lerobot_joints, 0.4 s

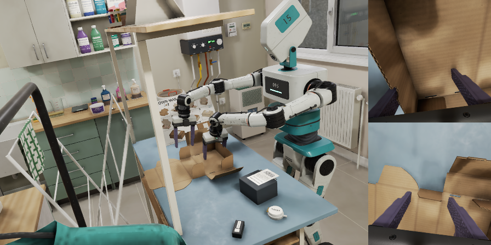R joints 89 13 -86 45 82 -86 -56, 654 -150 89, 15 -1 -99, -99 3 -15, 82. L joints 84 9 -95 70 97 -64 -35, 517 -66 17, 1 -35 -94, 100 -4 2, 97. Torso joints 390. Base. Camera 1037 1250 773, -26 -90 -36, -93 33 -15
{"right_j1.pos": 89.1, "right_j2.pos": 13.2, "right_j3.pos": -85.6, "right_j4.pos": 45.4, "right_j5.pos": 81.9, "right_j6.pos": -85.6, "right_j7.pos": -55.8, "right_grip.pos": 64, "left_j1.pos": 83.7, "left_j2.pos": 9.4, "left_j3.pos": -95.1, "left_j4.pos": 69.8, "left_j5.pos": 96.8, "left_j6.pos": -64.4, "left_j7.pos": -34.6, "left_grip.pos": 76, "t1.pos": 390.2, "forward.pos": 0.0, "left.pos": 0.0, "turn_left.pos": 0.0}

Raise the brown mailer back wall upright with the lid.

{"right_j1.pos": 84.4, "right_j2.pos": 13.5, "right_j3.pos": -88.9, "right_j4.pos": 45.6, "right_j5.pos": 81.3, "right_j6.pos": -79.0, "right_j7.pos": -55.3, "right_grip.pos": 64, "left_j1.pos": 81.5, "left_j2.pos": 7.6, "left_j3.pos": -95.4, "left_j4.pos": 65.2, "left_j5.pos": 97.6, "left_j6.pos": -64.6, "left_j7.pos": -37.8, "left_grip.pos": 78, "t1.pos": 389.3, "forward.pos": 0.0, "left.pos": 0.0, "turn_left.pos": 0.0}
